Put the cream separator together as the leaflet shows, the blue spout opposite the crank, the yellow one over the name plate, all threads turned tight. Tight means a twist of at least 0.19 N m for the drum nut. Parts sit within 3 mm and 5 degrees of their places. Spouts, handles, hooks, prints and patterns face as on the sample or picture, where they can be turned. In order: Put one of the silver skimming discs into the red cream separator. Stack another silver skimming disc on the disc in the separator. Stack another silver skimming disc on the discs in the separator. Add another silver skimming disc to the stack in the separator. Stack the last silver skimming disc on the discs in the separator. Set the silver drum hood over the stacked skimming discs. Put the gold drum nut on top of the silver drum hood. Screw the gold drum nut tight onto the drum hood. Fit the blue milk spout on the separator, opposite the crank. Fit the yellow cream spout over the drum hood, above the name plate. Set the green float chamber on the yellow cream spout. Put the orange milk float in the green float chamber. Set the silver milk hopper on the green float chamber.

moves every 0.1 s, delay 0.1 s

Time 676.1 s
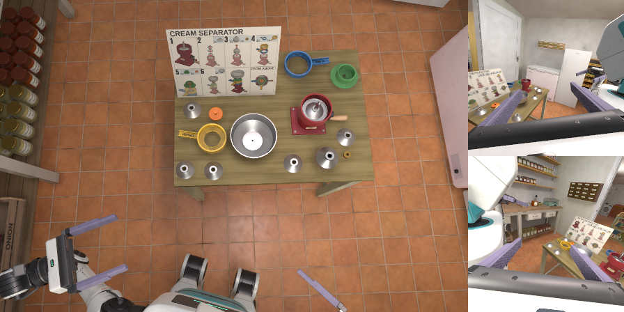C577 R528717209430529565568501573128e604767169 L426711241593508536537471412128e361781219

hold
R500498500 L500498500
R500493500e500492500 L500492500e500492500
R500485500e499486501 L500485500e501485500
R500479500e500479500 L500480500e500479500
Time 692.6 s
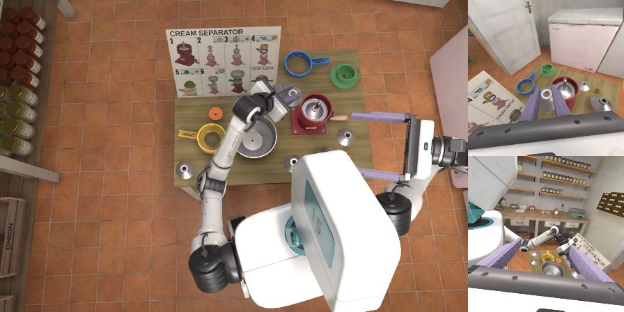C577 R568687300406529520521501598128e654737304 L556746361565560546557500418029e482757284

L552499492500513499500e506479516
L548509493500512499500e505483512
L531515496500508499500e503493505
L514516498
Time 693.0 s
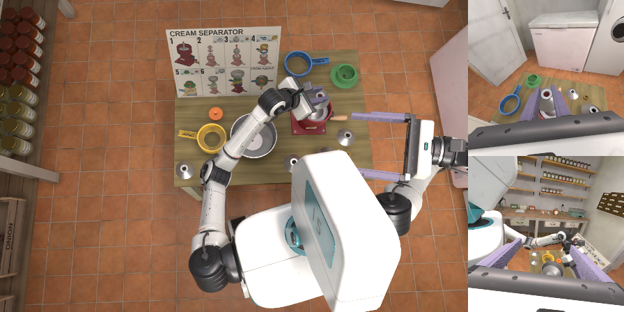C577 R568687300406529520521501598128e654737304 L575748358572561534543500410029e484749290

L504512499
L501505500
L500501501
hold
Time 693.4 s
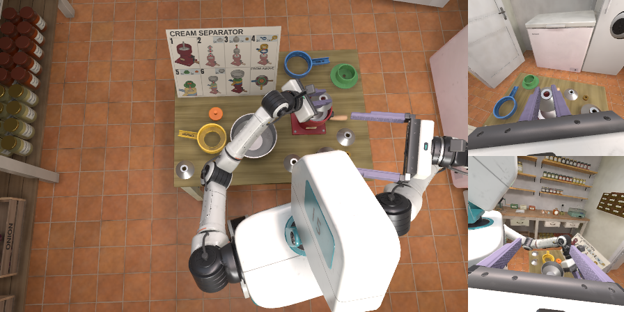C577 R568687300406529520521501598128e654737304 L576752358573560534542500409029e484751289

hold
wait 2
L499507500
L499515500
L499519500
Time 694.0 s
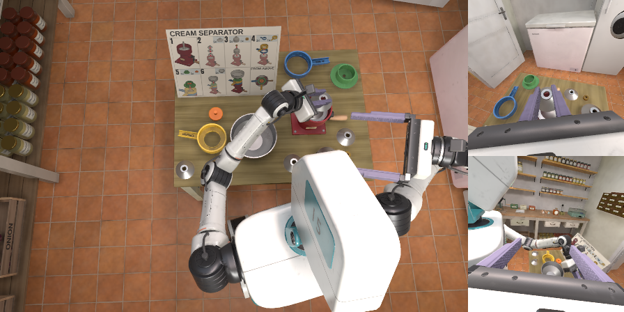C577 R568687300406529520521501598128e654737304 L576754358572560534542500409029e484753288

L500520500
L500522500
L500522501
L499521500
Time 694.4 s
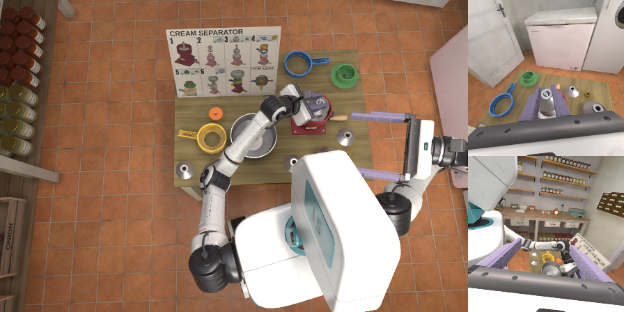C577 R568687300406529520521501598128e654737304 L576762358573560534543500410029e483756285

L500520499
L500517499
L500514499500501500500e502507494
L500511499
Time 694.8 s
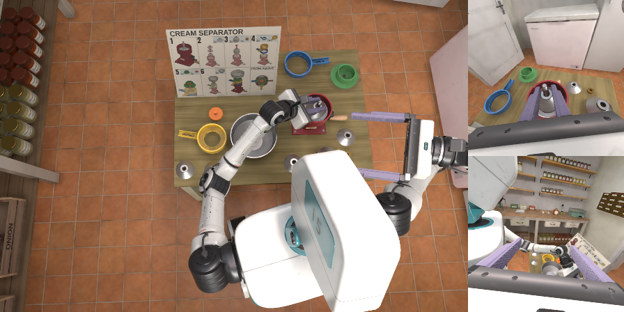C577 R568687300406529520521501598128e654737304 L576771358573560534542500409029e483760282

L500508500500500500519
L500505500
hold
hold
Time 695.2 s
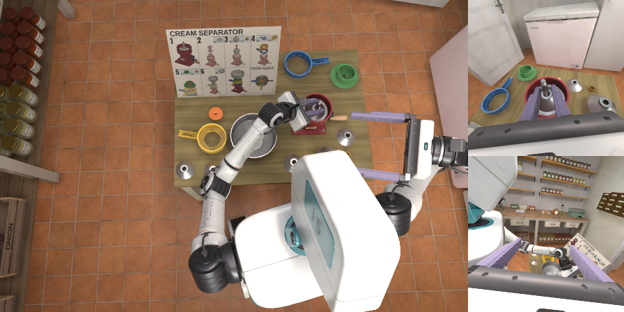C577 R568687300406529520521501598128e654737304 L576774358573559534542500409037e483761281

L500500500
hold
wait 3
R496506507500499499460 L494494497
R490513515500498497460 L486487493
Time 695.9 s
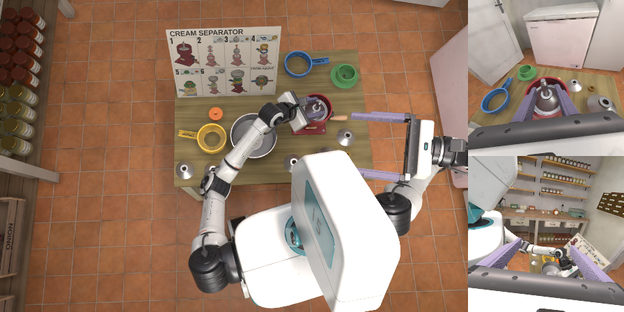C577 R568688301406530519520500598128e653738304 L575773357573560534542500409048e482761281

R485522523500498496460 L477482490
R482530528500497494500 L470481486500500500509
R482538528500496493460 L463487484499496500500
R484544526500497493460 L457495482499491500500e472515478
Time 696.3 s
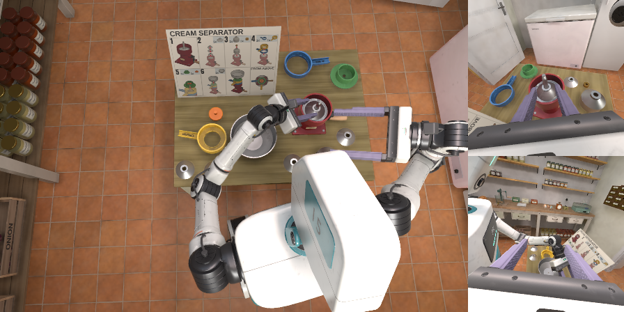C577 R560701312408537514515499599080e648746304 L562766352572560536545500411057e472763278

R488549520500497493476 L454500481499488500500e472517471
R491552514500496492500 L452503480499488500500e471515468
R495554508500496492500 L451505480499488500500e471513467
R498555503500497493500 L452506480499488501500e471511466
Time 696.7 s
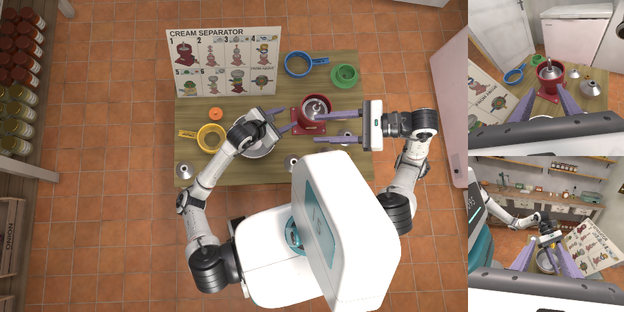C577 R556723319412547508508498600056e643759296 L541766343564560548560499420057e459769264

R501555498500497493500 L452507480499488501500e473508464
R503554495499497493500 L451507480499488500500
R504554495499497492500 L451509480499488500500
R504555495500497492500 L452510481499488501500
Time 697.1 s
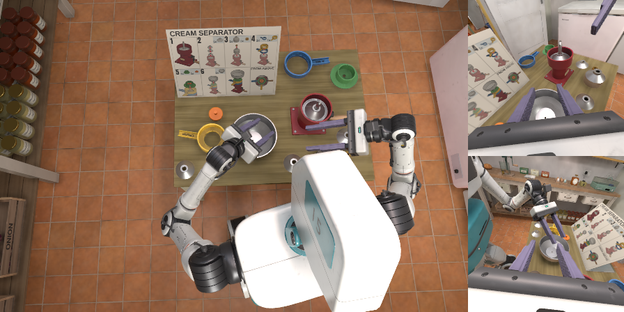C577 R557747317417556503503499600056e641769279 L520769334554561558574499432057e447772247

R503555495500497493500 L452512481499487501500
R503554495500496493500 L452513480499487501500
R504554495500496493500e498506470 L452514480499488500500e483493447
R504554495500497493500e497505472 L453516481499488500500
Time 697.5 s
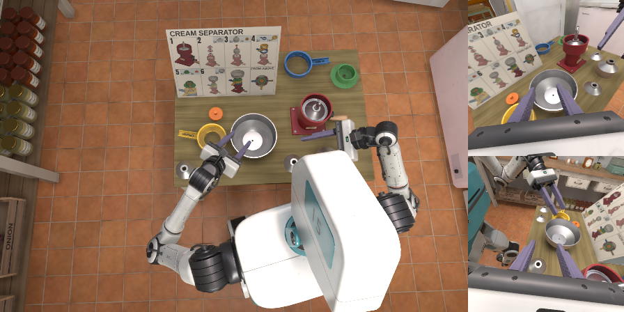C577 R558772315423563498497499600056e641773264 L499774325542562566585499448057e437770225

R504552494500497493500 L453518480499488501500
R504549495500497494500 L453519480499487501500
R503537497500498495500 L454519481499487501500
R502524498500498496500 L454520481499488501500
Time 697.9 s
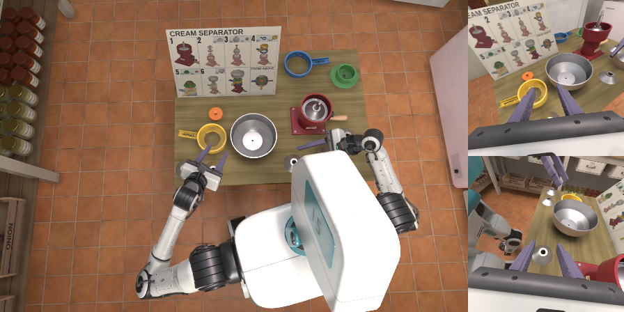C577 R559792313428569495492500600056e641773255 L479782316528563572593499464057e434762201

R501512499 L454521480499488501500
R500505499 L454521480499487501500
L455521480499487501500
L458519481499489501500
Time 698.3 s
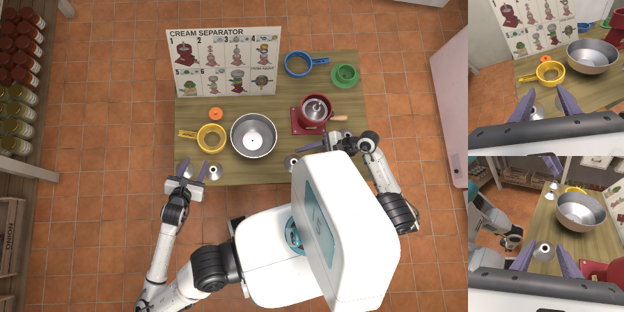C577 R560796312430571494491500600056e641773254 L459791308514564576598499482057e438755183

L468515486500492501500
L480509491500494501500
L490505496
L497502499
